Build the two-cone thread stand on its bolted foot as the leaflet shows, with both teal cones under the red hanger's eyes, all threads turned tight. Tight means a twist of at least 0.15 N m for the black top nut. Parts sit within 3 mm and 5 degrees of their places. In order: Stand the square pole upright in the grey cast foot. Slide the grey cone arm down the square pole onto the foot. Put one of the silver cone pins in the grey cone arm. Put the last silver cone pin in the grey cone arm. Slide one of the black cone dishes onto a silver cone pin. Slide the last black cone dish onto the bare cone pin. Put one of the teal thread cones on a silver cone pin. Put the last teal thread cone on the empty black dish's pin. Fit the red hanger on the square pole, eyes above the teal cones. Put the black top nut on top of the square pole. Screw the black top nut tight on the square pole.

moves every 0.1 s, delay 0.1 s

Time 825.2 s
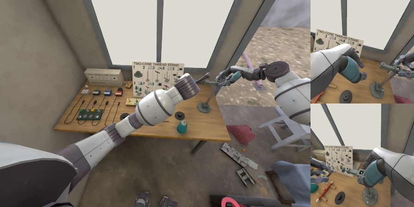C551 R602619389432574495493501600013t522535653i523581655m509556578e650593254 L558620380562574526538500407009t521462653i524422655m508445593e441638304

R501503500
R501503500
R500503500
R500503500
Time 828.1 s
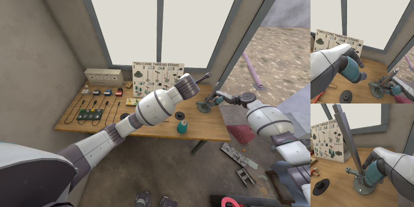C551 R602672389432573495493501600013t522535652i524580654m509556578e635613255 L558620380562574526538500407009t521462653i524422655m508445593e442638304

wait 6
Rt501518495i503480493
Rt500509498i501490497
Rt501500500i500500501
Rt500499500i500501500
hold
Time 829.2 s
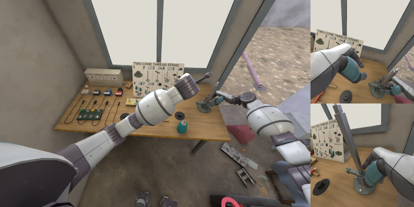C551 R602672389432573494493501600015t522534653i523582655m509556578e635613255 L558619380562574526538500407009t521462653i524422655m508445593e442638304

Rt500499500i500500499
Rt500499500i500501500
Rt500497500i500502500
Rt500497500i500502500
Rm500499502
Ri499502500m500498508
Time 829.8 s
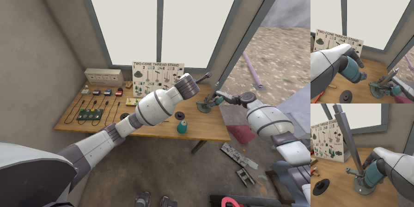C551 R602672389432573495493501600020t522531653i523585654m509556578e635613255 L558619380562574526538500407009t521462653i524422655m508445593e442638304

R505496500t500499500m500498509
R514490501m500499509
R523483502i500501500m500500503
R527478502m500500503
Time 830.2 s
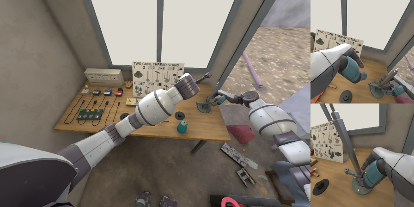C551 R606669389432573495493501600020t522530653i523586654m509554589e636612255 L558619380562574526538500407009t521462653i524422655m508445593e442638304

R526478502m500500503
R524481502
R516487501m500501502
R508494500
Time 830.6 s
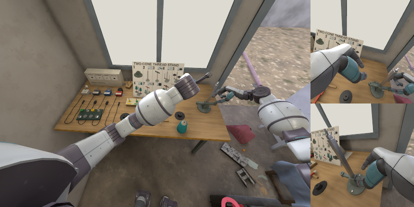C551 R617660390432573495493501600020t522530653i523587654m509554592e639608257 L558619380562574526538500407009t521462653i524422655m508445593e441638304

hold
Rm500500501
hold
B501500496
B503500486
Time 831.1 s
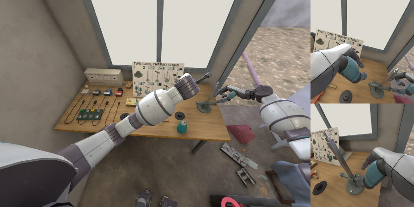C551 R618659390432573495493501600021t522530653i523587654m509554593e640607257 L558619380562574526538500407009t521462653i524422655m508445593e441638304

B505499471
B507498457
B509498445
B511498436
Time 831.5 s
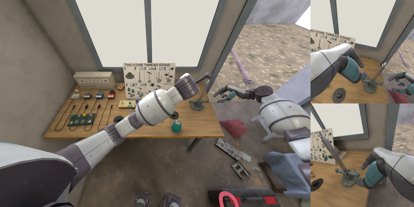C551 R618659390433574494493501600021t522530653i523587654m509554593e639607259 L558619380562574526538500407009t521462653i524422655m508445593e440638303

R500500500 B513497429
B513497425
B513497424
B513498427
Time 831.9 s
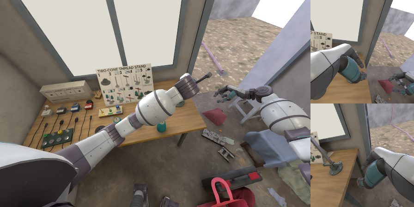C551 R618659390432574495493501600021t522530653i523587654m509554593e638607260 L558620380562574526538500407009t521462653i524422655m508445593e439638302

B512498432
B510498440
B508498450
B507499463
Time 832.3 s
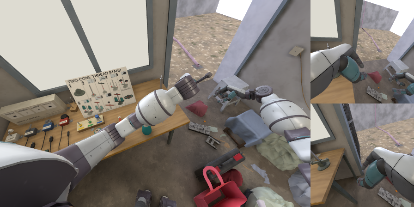C551 R617660390432573495493501600021t522530653i523587654m509554593e639607259 L558620380562574526538500407009t522462653i524422655m508445593e440638303

B504499477
hold
hold
hold
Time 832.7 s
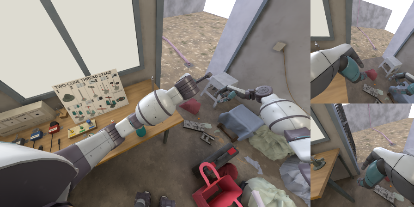C551 R617660390432573495493501600021t522530653i523587654m509554593e639607257 L558620380562574526538500407009t521462653i524422655m508445593e441638304

hold
hold
L498500500
L484497498500497500500
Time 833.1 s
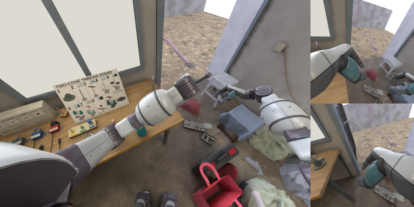C551 R617660390432573495493501600021t522530653i523587654m509554593e640607257 L558619380562574526538500407009t521462653i524422655m508445593e441638304

L467494496499494501500
L452492495498492501500e474502493
L444490495498490501500e468501493
L439492494498489501500e466502491
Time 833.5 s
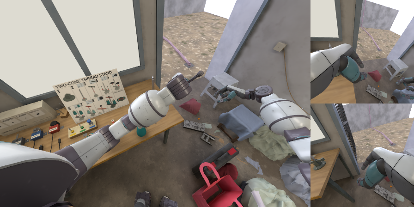C551 R617659390432573495493501600021t522530653i523587654m509554593e639607257 L543617378559575530546499411009t521462653i524422655m508445593e435639302

L439494494498489501500e466502489
L438494494498489501500e466501488
L438493494498489502500e466498488
L437496493497489502500e465498486
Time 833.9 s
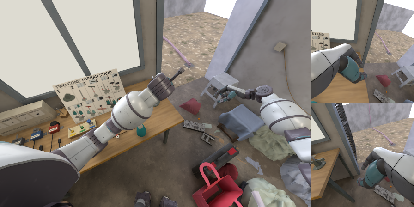C551 R617659390432573495493501600021t522530653i523587654m509554593e640607257 L517614375554576537559498419009t521462653i524422655m508445593e420640297

L437496493497489502500e465497485
L437497494498489502500e464496483
L437498494498489502500e463495482
L437499494498488501500e463494481
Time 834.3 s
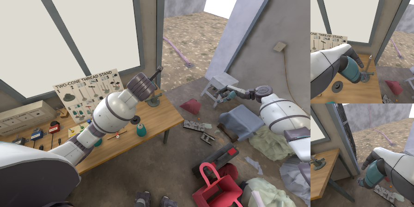C551 R617659390432573495493501600021t522530653i523587654m509554593e640607257 L490612373546578543571497430009t521462653i524422655m508445593e405639290

L437500494497488501500e463493479
L437500494498489502500e464491477
L437501494498489502500e464490475
L437503494498488502500e464489473
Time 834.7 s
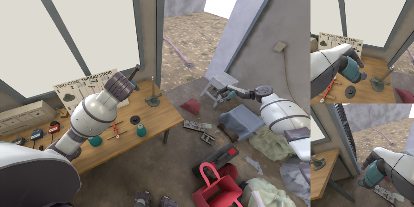C551 R618659390432573495493501600021t522530653i523587654m509554593e640607257 L464612370538580547581496442009t521462653i524422655m508445593e389636280

L437502494498488502500e466488472
L437502494498488502500e468487470
L437505493497489501500e470488468
L437505494498489501500e472488467
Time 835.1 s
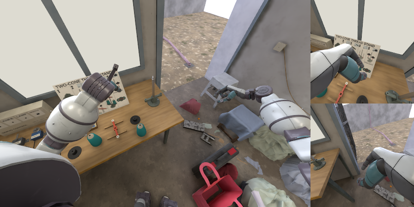C551 R617660390432573495493501600021t522530653i523587654m509554593e640607257 L437613367529582550590495456009t521462653i524422655m508445593e374632267

L438507494498488502500e475489467
L438508494498488502500e479489467
L439510494498488502500e483490466
L439513494498489502500e486492466
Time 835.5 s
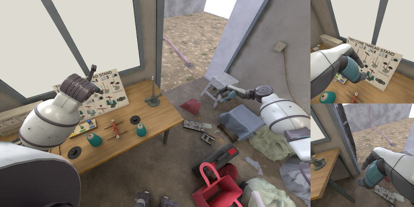C551 R618659390432573495493501600021t522530653i523587654m509554593e640607257 L410616364520583551596495471009t521462653i524422655m508445593e364627252

L439514494498489502500e490494467
L439518494498489502500e493497469
L440518494498489502500e496498472
L442521494498489502500e498499474
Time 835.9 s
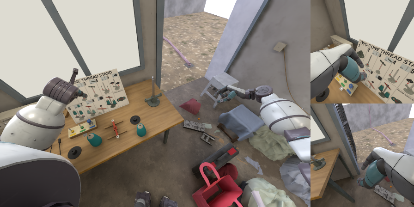C551 R618659390432573495493501600021t522530653i523587654m509554593e640607257 L384622362511585551599496486009t522462653i524422655m508445593e359624238

L442521495499489502500e499499477
L442525494499489502500e500499480
L443528494498489501500e501501483
L445528495498489501500e502501486
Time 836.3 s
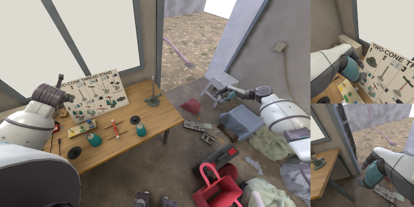C551 R617660390432573494493501600021t522530653i523587654m509554593e640607257 L359632359502587550600497501009t521462653i524422655m508445593e358623228

L446530495499490502500e503501489
L449531495499491502500e503502492
L454531495498491501500e503503495
L461526496499492501500e502502499
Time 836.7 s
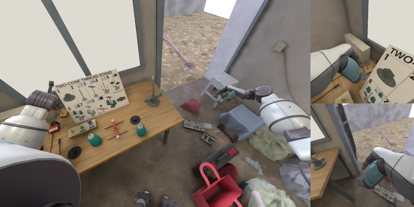C551 R617660390432573494493501600021t522530653i523587654m509554593e640607257 L337644357495588548599498514009t521462653i524422655m508445593e359624223

L468523497499494502500e502502500
L475521497499495502500e502502500
L482514499500496501500e502502501
L490507500
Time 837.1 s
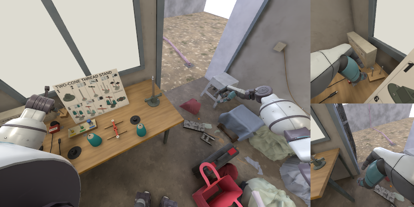C551 R617659390432573495493501600021t522530653i523587654m509554593e640607257 L324653356489588546597500523009t521462653i524422655m508445593e360624223

hold
hold
hold
R500500500
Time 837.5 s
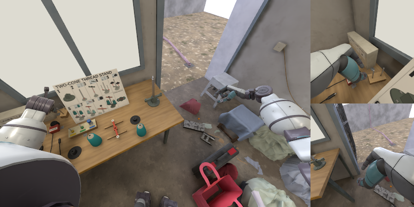C551 R617659390432573495493501600021t522530653i523587654m509554593e639607257 L322654356489588546597500524009t521462653i524422655m508445593e360625223

hold
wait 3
L499506511
L498512522
L497516525e500502524
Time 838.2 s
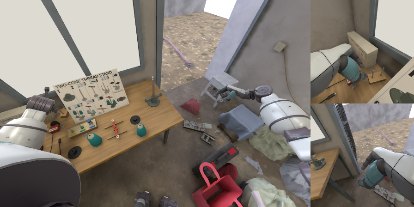C551 R617659390432573495493501600021t522530653i523587654m509554593e639607258 L322655357489588546597500524009t521462653i524422655m508445593e360625225

L497516521e500501519
L497514515500500500500
L497509510
L499505505
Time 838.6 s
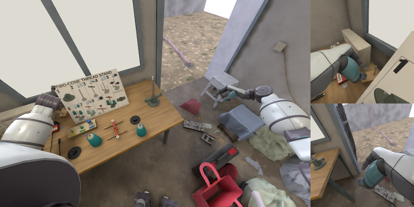C551 R617659390432573494493501600021t522530653i523587654m509554593e640607257 L320661366489588545597500524009t521462653i524422655m508445593e361626232

hold
L500500500
hold
hold
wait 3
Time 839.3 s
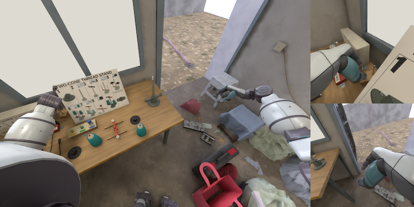C551 R617659390432573495493501600021t522530653i523587654m509554593e640607257 L320663367489588546597500524009t521462653i524422655m508445593e361626234

L499500500
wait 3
Lt500497500i500504500
Lt500495500i501506500
Li501506500
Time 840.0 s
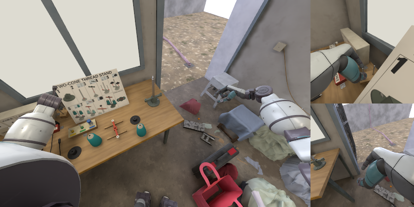C551 R617659390432573495493501600021t522530653i523587654m509554593e640607257 L320663367489588546597500524008t522462653i524422655m508445593e361626234

Lt500496500i501506500
Lt500496500i501506500
Lt499496500i500506500
Lt499496500i500505500
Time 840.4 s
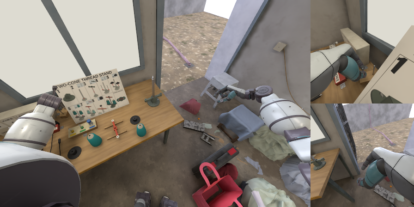C551 R617659390432573495493501600021t522530653i523587654m509554593e640607257 L320663367489588546597500524000t522456653i525430655m508445593e361626234

Lt500498499i500504498
Lt501494498i501508497m500500497
Lt502488496i502510496m500501496
Lt502485495m500500496
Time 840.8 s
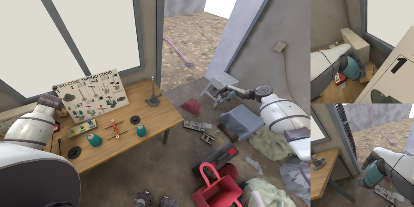C551 R617659390432573495493501600021t522530653i523587654m509554593e640607257 L320663367489588546597500524000t521457654i525436655m508445592e361626234

Lt502486496i501506497m500500496
Lt502487496i501506497m500500496
Li501506497m500500496
hold
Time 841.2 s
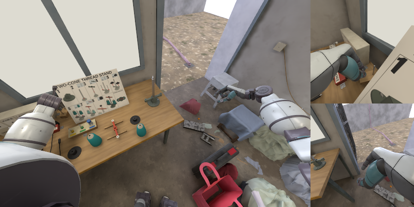C551 R617659390432573495493501600021t522530653i523587654m509554593e640607257 L320663367489588546597500524000t521456653i525437655m508445587e361626234

R492500503 L500491500t503487496i501506497m500500496
R477499507 L500475500e493493502
R460498512 L500457500m500500496e488487504
R450498516 L500446500e486485507
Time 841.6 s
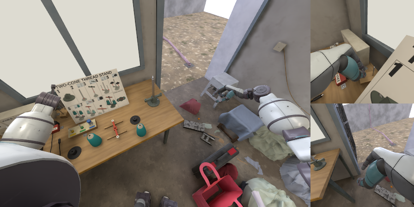C551 R613659391432573495493501600021t522530653i523587654m509554593e639608258 L320658367489588546597500524000t520456653i526437654m508445582e360625234

R444497518 L499440501t504487496i501505497m500499498e485483510
R441499518 L499438501e485482513
R440496519 L500435501e485480515
R440497519 L501435501e485479517
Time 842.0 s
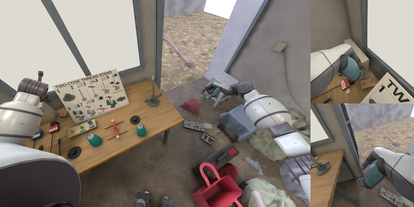C551 R591658398432574494493501600021t522530653i523587654m509554593e634610263 L320634367488588546597500524000t520456653i526437654m508445579e354618237

R441498519 L507438503500504500500e485478516
R441498519501500499500 L519444506500509499500e486479514
R443498518 L533456510500516499500t502486497i501508497
R447497517 L546473514500522500500
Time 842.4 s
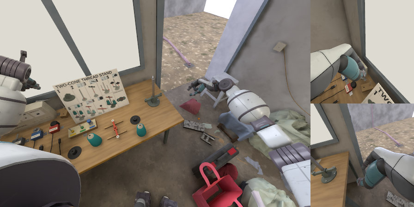C551 R565658407433574494493501600021t522530653i523587654m509554593e626613272 L324608368491588547598500518000t521454652i526439654m508444579e348610244

R453497515 L554489517500526500500
R459498512 L557499518500528499500t502490498i501504499e500500498
R467498511 L558504518501529499500t502491498i501502499m500500502e499498498
R474498509 L558505518501529499500t501492498i500502499m500501504
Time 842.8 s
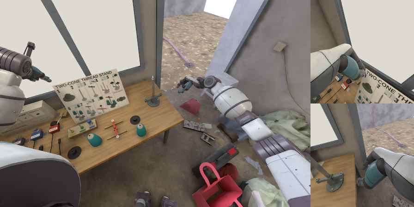C551 R545657413433574494492501600021t522530653i523587654m509554593e616614281 L346601375507589546599501483000t520453653i526439654m508444579e346608245

R483502504 L558506518501529499500t501497499i499499500m500501506
R493498503 L559504519501529499500t501498500i499498501m500501507
L559504519501528499500t501497499m500500506e498493511
L559505519501528498500i500499500m500500505e496490514
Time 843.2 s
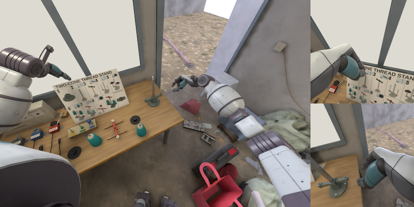C551 R537656415433574495493500600021t522530653i523587654m509554593e612615284 L371603382524589539584501445000t520453654i525437655m508446586e346606247

L559505520501529498500t501495499i501503499m500500501
R500502499 L559506520501529498500t501496499m500500498
L559504520501528498500m500500497
L559505520501528498500m500500497
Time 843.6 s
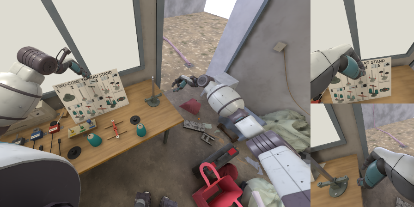C551 R537656415433574495493500600021t522530653i523587654m509554593e612615284 L396604390538589526555501417000t520451653i525435655m508446589e344601256

L560506520501529499500
L560505521501529499500
L561504521500528498500
L562505521500528498500
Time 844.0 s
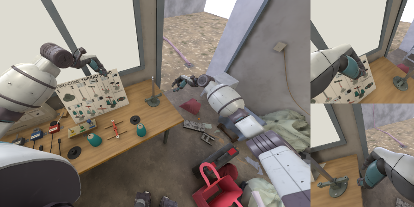C551 R537656415433574495493500600021t522530653i523587654m509554593e612615284 L421606397545589509517501402000t520451653i525435655m508446586e347597271

L562505521501528498500
L562505521501528499500
L563504521501528499500t501498499
L564504520501528499500
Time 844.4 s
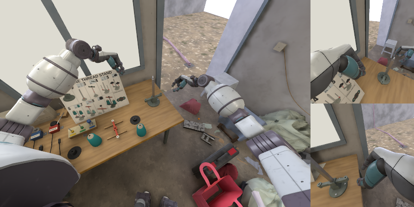C551 R537656415433574495493500600021t522530653i523587654m509554593e612615284 L446608405546588490477501403000t520451653i525435655m508446586e361602292

L563504520500528499500i501503499
L562504520500527499500
L562504519501527500500
L563505518501527500500
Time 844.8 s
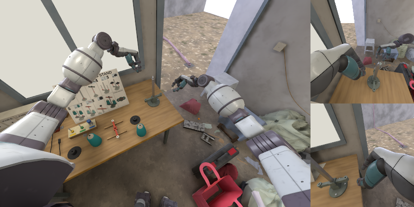C551 R537656415433574495493500600021t522530653i523587654m509554593e612615284 L472610413539588472440501420000t520451653i526435655m508446586e384604315

L561510518501527500500
L557521517501525500500i500502499
L546534513500520500500
L531544508500513500500
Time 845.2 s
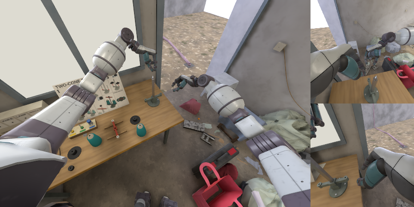C551 R537656415433574495493500600021t522530653i523587654m509554593e612615284 L497615420525588460414502449000t520451653i526435655m508446586e413598334

L515547504501507500500
L505544502
L500536500
L499529500
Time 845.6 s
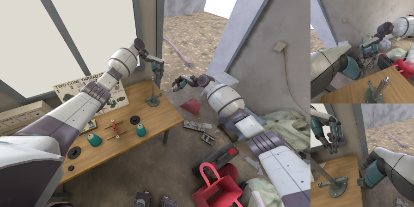C551 R537656415433574495493500600021t522530653i523587654m509554593e612615284 L506634423520588457408502461000t520451653i526434655m508446586e427599337

L499519500
L501508500
hold
hold
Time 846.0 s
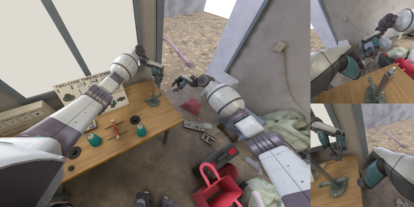C551 R537656415433574495493500600021t522530653i523587654m509554593e612615284 L505642423520588457408502461000t520451653i526434655m508446586e428602335

hold
hold
L494487505500496500500
L486476508500491500500t501502500i500498501m500500501
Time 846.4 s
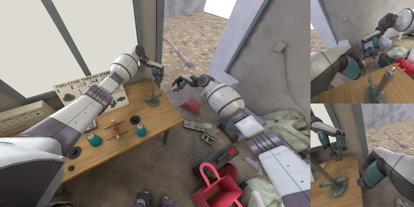C551 R537656415433574495493500600021t522530653i523587654m509554593e612615284 L506642423520588458408502461000t520451653i526434655m508446586e428602335

L470473501500483499500t501509500i499491501m500500505
L455480488500477499500t500513500i498486500m500500507
L443487478500473499500
L441488473500473498500t500505500e422520447
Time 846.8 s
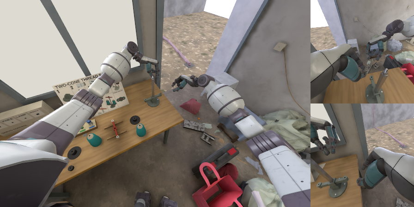C551 R537657415433574495493501600021t522530653i523587654m509554593e612615284 L494633422529588463419502441002t521458653i525427656m508446591e412606328

L441492470500473498500i499498500e426513443
L442495469500473498500
L443498468499474499500
L443498468499474499500
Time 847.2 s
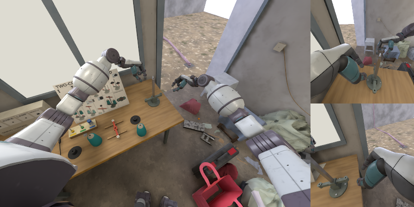C551 R537656416433574495493500600021t522530653i523587654m509554593e612615284 L471629412542588478448504415010t521463653i524420655m508446593e382613305

L445497469500475499500t500499501
L447498470500476499500
L451499472499478499500e462489448
L455498474499480499500e466484452
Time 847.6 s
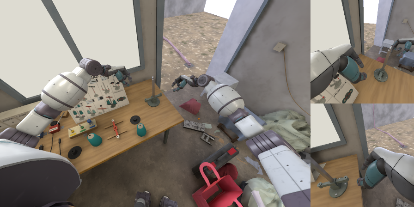C551 R537656416433574495493500600021t522530653i523587654m509554593e612615284 L448628399549587496483505402010t521463653i523420655m508446593e359610280

L457499476499480500500e469481455
L458497476500480500500e485499454
L458500475500481500500e505527452
L454500473499479499500e511532449
